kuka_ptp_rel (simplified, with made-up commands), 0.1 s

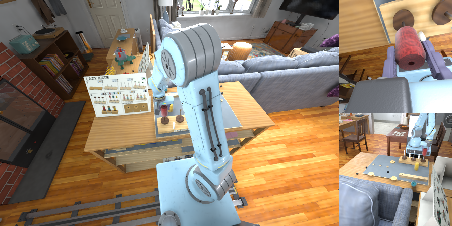R joints -30 24 -12 118 -4 46 2, 463 146 185, 0 0 -100, -3 -100 0, 43. Torso joints 535. Base. Head -10 52. Camera 14 171 716, 61 -11 -79, -18 -98 0

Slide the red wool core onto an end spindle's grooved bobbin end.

PTP_REL {A1 0.67, A2 1.68, A3 0.56, A4 0.61, A5 1.34, A6 -2.68, A7 0.03}
GRIP(34.2)
